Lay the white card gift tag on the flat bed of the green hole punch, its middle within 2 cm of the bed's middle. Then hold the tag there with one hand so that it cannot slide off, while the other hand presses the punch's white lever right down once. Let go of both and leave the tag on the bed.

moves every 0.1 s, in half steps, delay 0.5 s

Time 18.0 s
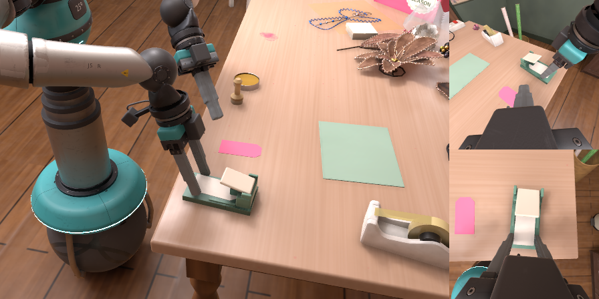C540 R492643394530595490471499404044e412570382 L500625423538564433413500451000e482579530

R500484500500500500460 L500502497
R503476500502500504460 L498506485
R507468498503500508460 L494514468
R515452495504500514465 L488524444500502500500
R525442493506498521500e550464522 L484532425
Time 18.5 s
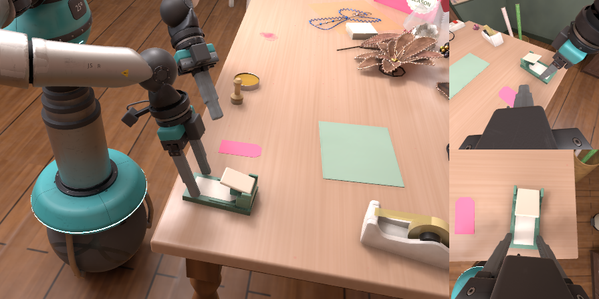C540 R492643394530595490471499404053e411570382 L500625423538564433413500451000e482579530

R542458489507498522500 L483536410
R553480485505500518500 L481538409
R547498488504500514500 L482536420499500502500e459518422
R533502492503500508500 L486534440
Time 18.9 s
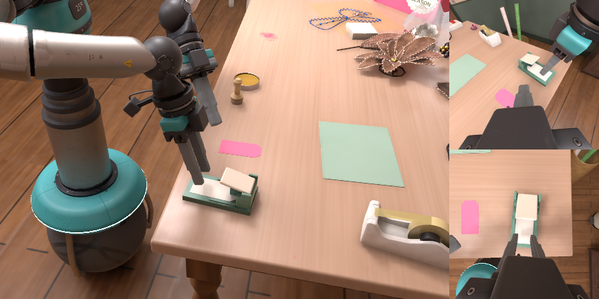C540 R494636394525597492471499404017e414567383 L499628416537564433412500452000e481582524

R517502496 L492530461500500500500
L494528473
L498522487
L500516497
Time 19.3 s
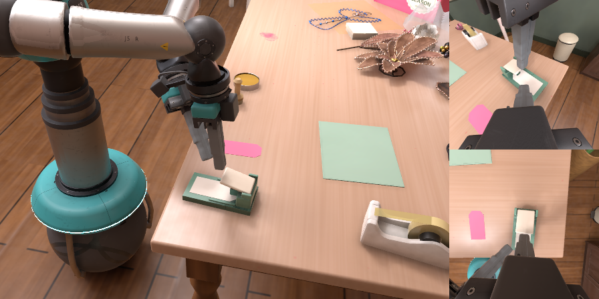C540 R502630391512599496472500404000e426563389 L495635400537565433412500452000e475586509

L502508501
hold
hold
R503512497
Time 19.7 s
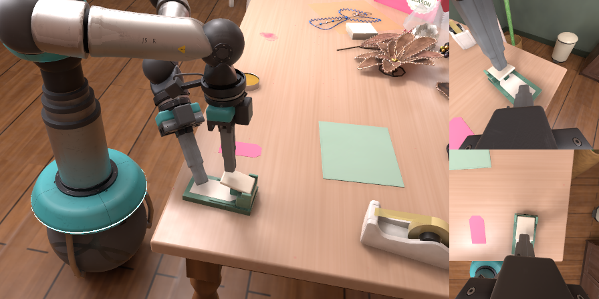C540 R506630390510599497472500404000e433564393 L493642392536565433412500452000e468590498

R504522495
R503526497
R500522500
R497520500
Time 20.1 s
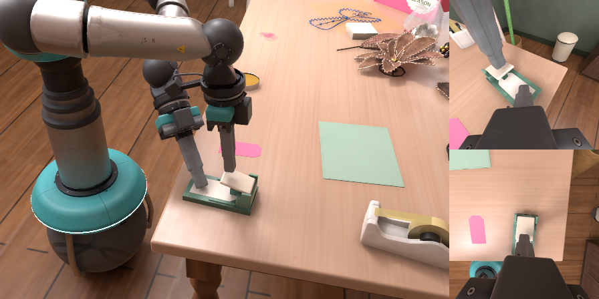C540 R505630390510599497472500404000e433564393 L494642392537564433412500453000e468591498

R497526500
R500528500
R500526500
R501520498
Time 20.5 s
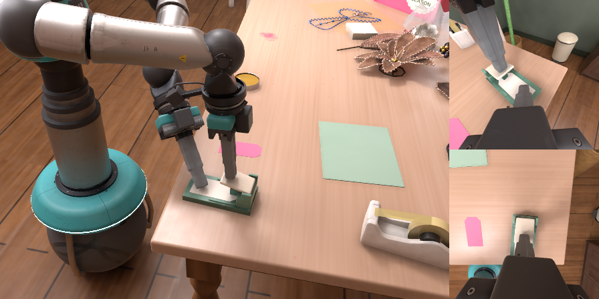C540 R506634390510599497472500404000e433566393 L493642392537564432412500453000e468591499

R500518500
hold
hold
R501510498
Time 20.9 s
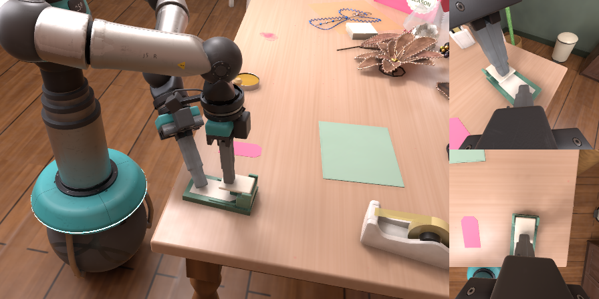C540 R505637390510599497472500404000e433567392 L493642392537564433412500452000e468591499

R501498498
R503484500
R503474500 L501504498
R501476498e500482503 L500498500
R498480499500500500540 L500490503502500501540
R497486500498500496540 L504482514500500500540
R490494502496500489540 L506478527500500500540
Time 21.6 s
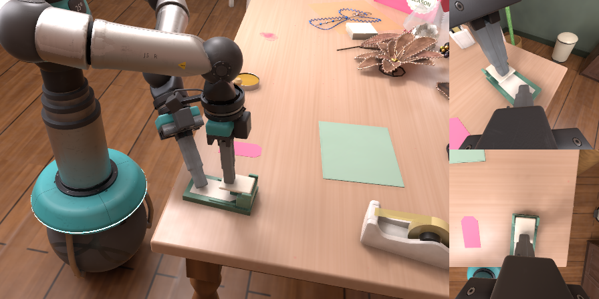C540 R506636390510599497472500404000e433566392 L493642392537564432412500452000e468591499

R485496502493500481540 L510470546500500500540
R479496503493500475540 L514460563500500500540
R476496506491500471540 L518454577500500500540e542468577
R473500506489500470540 L517452581500500500540e538462581
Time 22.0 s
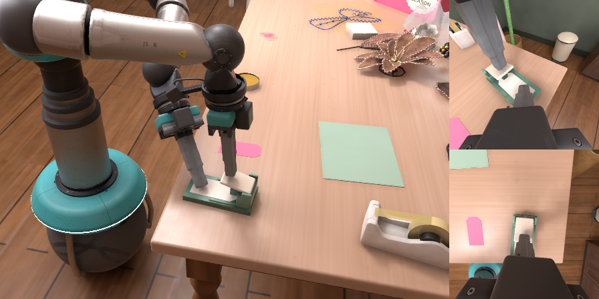C540 R506631390510599497472500404007e432563392 L494641392536565433412500452008e469590500

R473510506491500468533 L515450583500500500532
R471524506492500469500 L517452581
R473534506492500469500 L516454575
R478540507492500472500 L513460567
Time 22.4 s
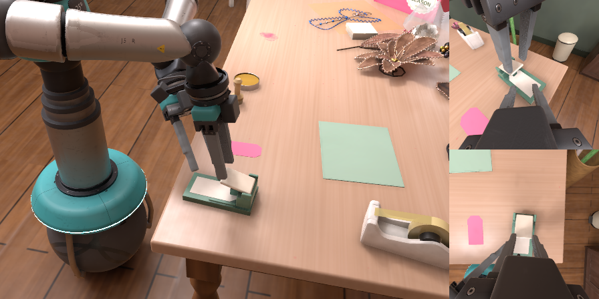C540 R502630390525596492472499404043e419564385 L496634403537564433412500452044e477585513

R482536505494500479500 L511470552
R489524504496500486500 L508480533500498500500e502480534
R493514502 L502492515
L502498504
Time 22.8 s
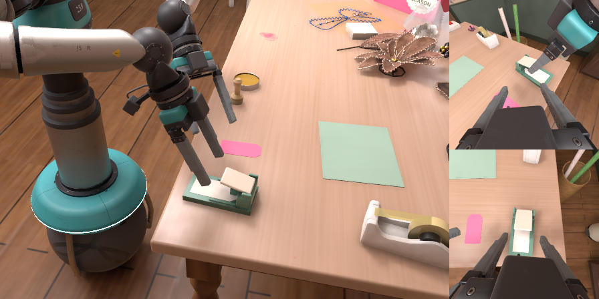C540 R496633392547587486472499404079e403571381 L500624421537564433412500452079e482578530

hold
R500500500498498499500
hold
R500502500500500500500
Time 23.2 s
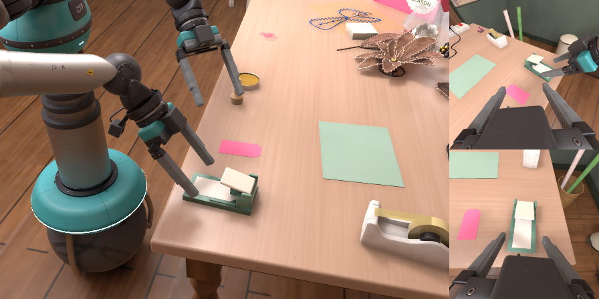C540 R493640394559579483472500404080e398574380 L502618430537564433413500451080e483574538

hold
hold
R502506501
R502514504
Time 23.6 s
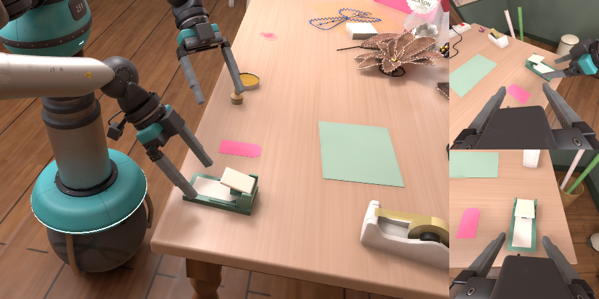C540 R493640394559579483473499404080e397575380 L502618431537564433413500451080e483574538

R502520504
R500520503
R500518500
R500514500
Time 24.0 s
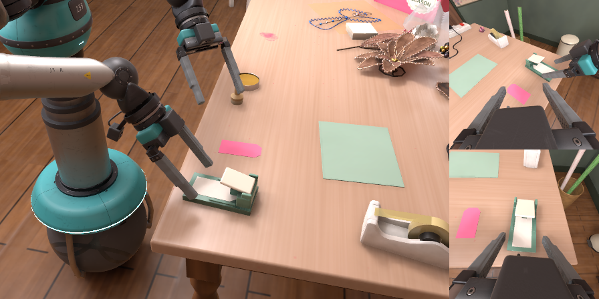C540 R493640394559579483472500404080e397575380 L502618430537564433413500451080e483574538

R500508500
hold
hold
R502500501500500500483
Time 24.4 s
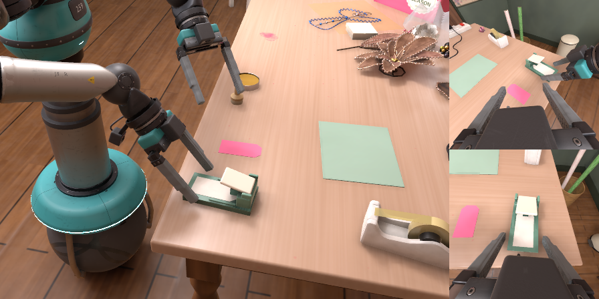C540 R493644394559579483472500404080e399575380 L502618430537564433413500451080e483574538

hold
R500500500
hold
R501500498
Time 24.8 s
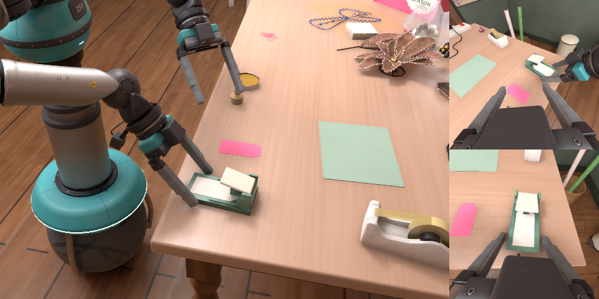C540 R493646394559579483472500404080e399576380 L502618430537564433413500451080e483574538

R509500492500498500494
R522500484500494500500e511490502
R537500473500488500500
R547500464500486500500
R554500460500484500500
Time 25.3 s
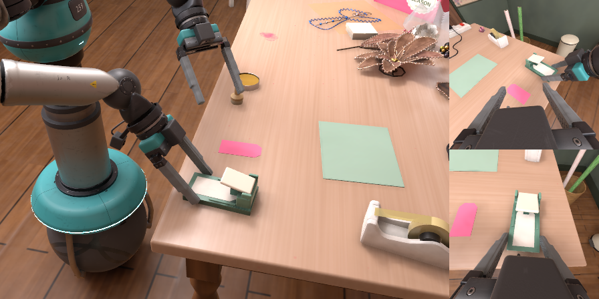C540 R493646394559579483472500404068e400576380 L502618430537564433413500451080e483574538

R558500458500482500500
R559500456500482500500
R561500455500482500500
R561500455501482498500
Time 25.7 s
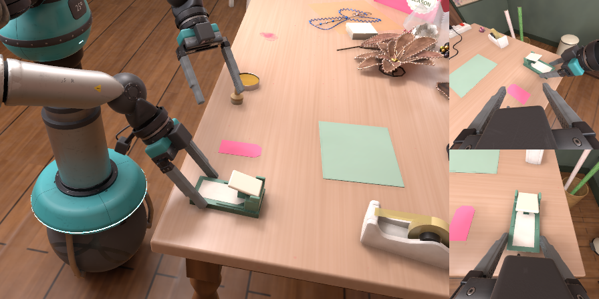C540 R499646390560579487479500402068e404574380 L502618431537564433413500451080e483574538

R561500455500482497500
R557500459500484497500
R551500463500486497500
R539500470500490497500
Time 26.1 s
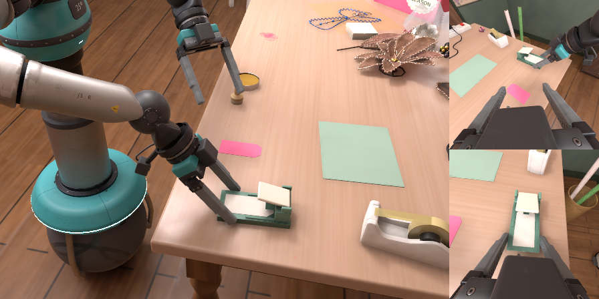C540 R511646381560580495492500400068e414573383 L502618431537564433413500451080e483574538

R524500481500492497500
R514500491
hold
hold
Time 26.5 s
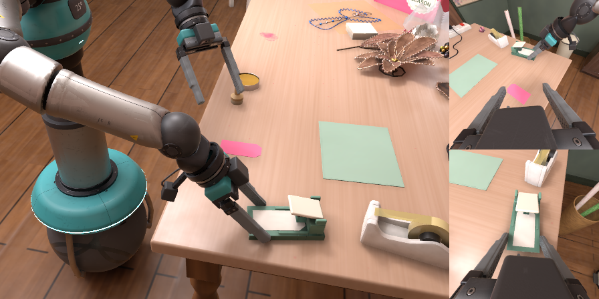C540 R524646371561579503504500400068e427579388 L502618431537564433413500451080e483574538

hold
R500500500500500500512
hold
hold
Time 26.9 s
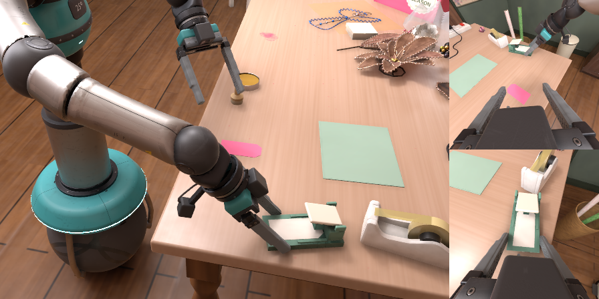C540 R528646368561579505509500400068e432582391 L502618430537564433413500451080e483574538

hold
R498490499
R494474498
R486448498
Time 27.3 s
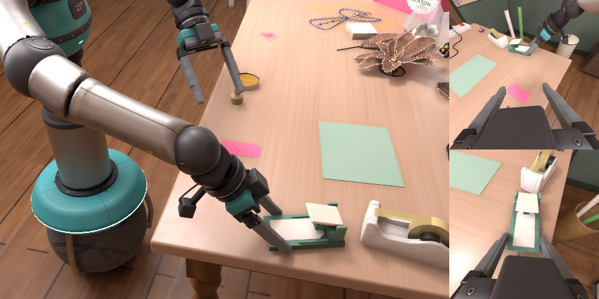C540 R528646368561579505509499400075e432581391 L502618430537564433413500451080e483574538

R473424498
R459412496
R451412495
R459426496
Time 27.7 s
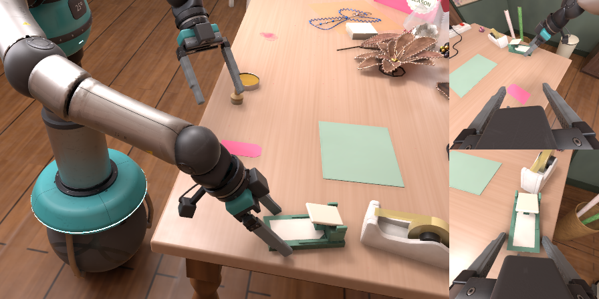C540 R528645368561579505509499400080e432581391 L502618430537564433413500451080e483574538

R470448498e470476489
R482470500
R492486501
R498498499
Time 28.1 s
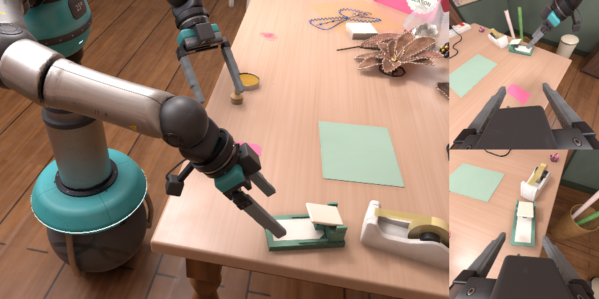C540 R522628367561579505509499400080e420572385 L502618430537564433413500451080e483574538

hold
hold
hold
hold
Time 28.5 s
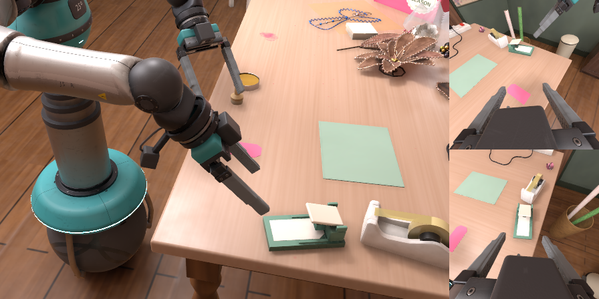C540 R516619367561579505509500400080e415568383 L502618431537564433413500451080e483574538

hold
hold
hold
hold
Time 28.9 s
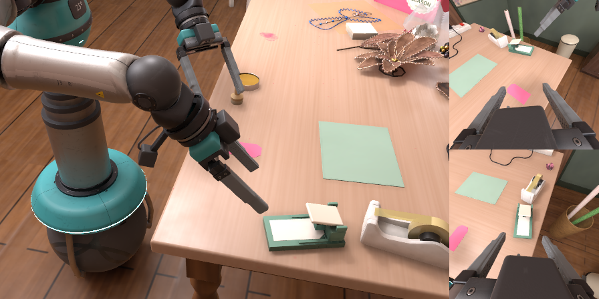C540 R516618367561579505509500400080e415568383 L502618430537564433413500451080e483574538

hold
hold
hold
hold
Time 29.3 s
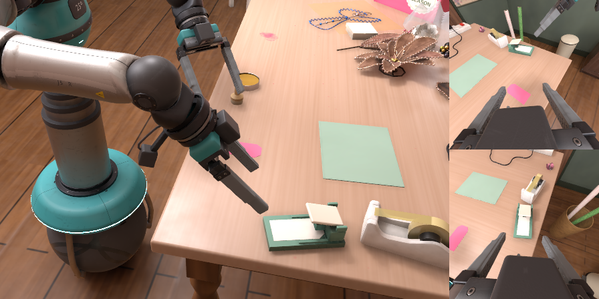C540 R516618367561579505509500400080e415568383 L502618430537564433413500451080e483574538

hold
hold
hold
hold
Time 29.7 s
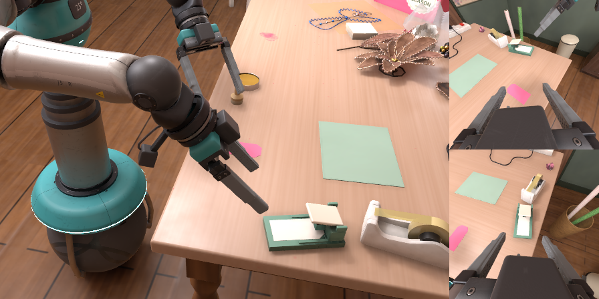C540 R516618367561579505509500400080e415568383 L502618430537564433413500451080e483574538

done
